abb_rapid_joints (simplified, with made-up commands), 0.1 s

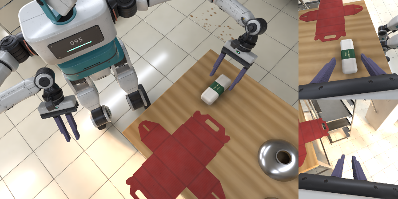R joints 99 42 -84 135 -111 102 101, 433 -166 153, 56 -12 -82, -21 -98 0, 26. L joints 73 84 -74 72 -56 84 -84, 440 495 71, 20 -53 -82, -93 -36 0, 92. Torso joints 318. Base. Camera 838 102 1063, -42 6 -91, 39 91 -12
T_ROB_R: MoveAbsJ [98.5,42.2,-83.7,135.4,-111.2,102.4,101.3], v10, fine, tool0;
T_ROB_R: g_MoveTo 25.9;
T_ROB_L: MoveAbsJ [72.9,84.4,-74.3,72.0,-56.5,83.8,-83.9], v10, fine, tool0;
T_ROB_L: g_MoveTo 92.0;
Set_torso [317.9];
Set_base [0.0,0.0,0.0];

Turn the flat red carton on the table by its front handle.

T_ROB_L: MoveAbsJ [69.7,84.0,-75.6,74.9,-55.3,78.0,-84.1], v200, fine, tool0;
T_ROB_L: g_MoveTo 76.0;
